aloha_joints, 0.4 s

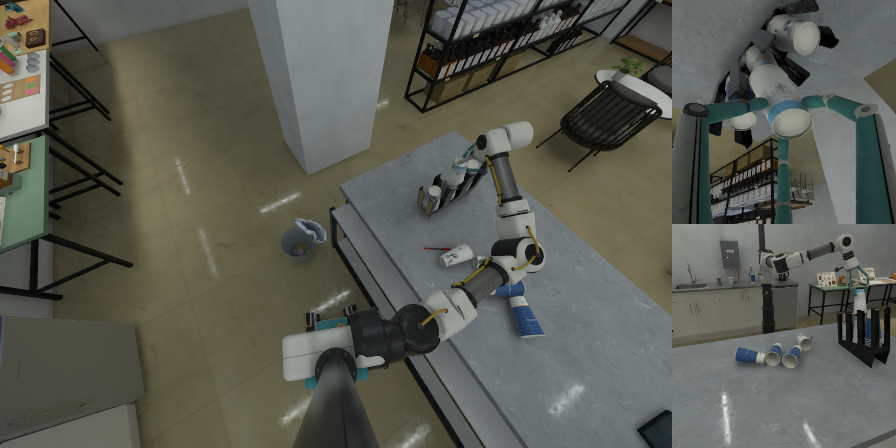R joints 83 72 -63 77 77 -85 -36, 624 -673 1269, 40 -7 -91, 73 62 27, 52, tips 0 -31 198, 29 16 198, -30 16 199. Torso joints 534. Base. Head -9 63. Camera 37 -23 2039, 45 -6 -89, -15 -99 -1
[1.453, 1.263, -1.108, 1.338, 1.350, -1.487, -0.625, 0.30, 0.000, -0.031, 0.198, 0.029, 0.016, 0.198, -0.030, 0.016, 0.199, 0.534, 0.000, 0.000, 0.000, -0.152, 1.100]

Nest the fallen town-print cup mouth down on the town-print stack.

[1.362, 1.273, -1.122, 1.319, 1.349, -1.371, -0.643, 0.21, 0.000, -0.029, 0.198, 0.019, 0.015, 0.196, -0.020, 0.014, 0.197, 0.534, 0.000, 0.000, 0.000, -0.152, 1.098]
